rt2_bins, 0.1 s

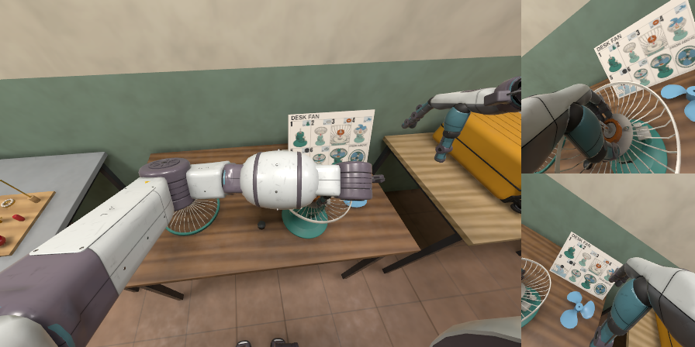R 550 -497 414, 0 0 -100, 100 0 0, 119, tips 21 -14 152, 30 130 154, 6 130 155. L 531 -224 195, 0 -1 -100, -96 -28 0, 57, tips 22 -20 153, 33 -96 155, 9 -97 155. Camera 168 -6 760, 64 -5 -77, -7 -100 0

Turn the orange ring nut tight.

0 128 128 128 128 128 128 0 128 128 128 128 128 128 128 128 128 128 128 128 128 128 128 134 128 128 128 128 129 128 128 128 128
